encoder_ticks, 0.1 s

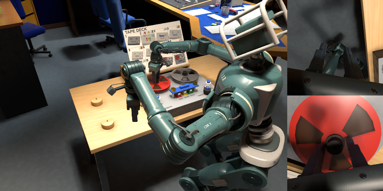R joints 90 17 -82 72 -92 97 -133, 537 -65 118, 0 0 -100, -15 99 0, 43. L joints 153 77 -127 109 -70 109 62, 350 399 253, 1 0 -100, 52 -85 0, 32. Torso joints 271. Base. Camera -65 929 838, 46 -66 -59, -83 -56 -2
3074,2238,1110,2873,999,3157,533,43,3785,2927,607,3291,1249,3289,2758,32,271,0,0,2048

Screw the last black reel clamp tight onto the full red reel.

3073,2238,1110,2873,999,3157,533,3,3785,2927,607,3291,1249,3289,2758,32,271,0,0,2048
